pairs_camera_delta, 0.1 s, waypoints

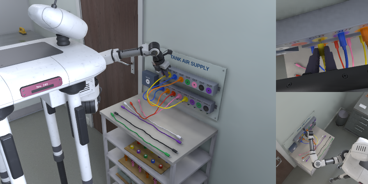R 176 -111 1593, 37 61 70, 66 36 -66, 13. Base. Camera 924, 0 -88 -47

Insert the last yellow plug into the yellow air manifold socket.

position x=+16 y=-7 z=+13 rotation rx=+1.2 ry=+0.7 rz=-1.0 grip=-13 | base forward=+0 left=+0 turn_left=+0.0
